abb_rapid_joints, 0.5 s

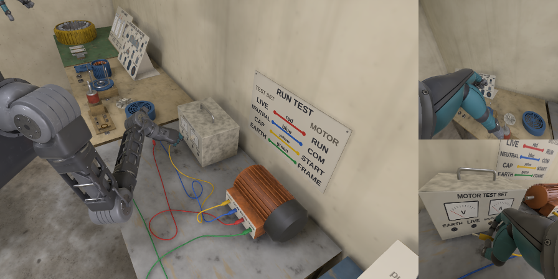R joints -4 12 -12 108 -29 -82 105, 502 -314 74, 44 6 -90, 14 -99 0, 1, tips 19 35 106, 20 58 107, 6 45 63, -10 43 56. L joints 53 46 -5 104 67 -90 33, 573 318 561, 20 -47 -86, -98 -2 -22, 96, tips 15 12 123, 21 -106 124, 4 -106 125, -13 -107 122. Torso joints 449. Base. Camera -310 -702 840, 73 20 -65, 26 -96 0
T_ROB_R: MoveAbsJ [-3.9,12.2,-12.0,108.0,-29.1,-82.5,104.9], vmax, fine, tool0;
T_ROB_R: g_MoveTo 1.4;
T_ROB_R: Set_thumb [18.6,35.2,105.5];
T_ROB_R: Set_index [19.6,57.7,106.8];
T_ROB_R: Set_middle [6.5,45.5,62.6];
T_ROB_R: Set_ring [-9.9,42.8,55.9];
T_ROB_L: MoveAbsJ [52.9,46.5,-4.9,104.1,67.4,-90.4,33.3], vmax, fine, tool0;
T_ROB_L: g_MoveTo 96.0;
T_ROB_L: Set_thumb [15.0,12.0,123.1];
T_ROB_L: Set_index [21.1,-105.6,124.2];
T_ROB_L: Set_middle [4.0,-106.2,125.3];
T_ROB_L: Set_ring [-12.6,-106.9,121.5];
Set_torso [448.9];
Set_base [0.0,0.0,0.0];

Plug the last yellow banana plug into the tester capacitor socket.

T_ROB_R: MoveAbsJ [-2.6,11.9,-15.0,106.8,-34.0,-98.4,122.4], vmax, fine, tool0;
T_ROB_R: g_MoveTo 0.0;
T_ROB_R: Set_thumb [19.0,43.6,101.0];
T_ROB_R: Set_index [20.6,49.6,102.3];
T_ROB_R: Set_middle [6.5,45.1,62.9];
T_ROB_R: Set_ring [-9.9,42.0,56.6];
T_ROB_L: MoveAbsJ [53.0,46.5,-4.9,104.1,67.4,-90.4,33.3], vmax, fine, tool0;
Set_base [0.1,-0.1,0.0];
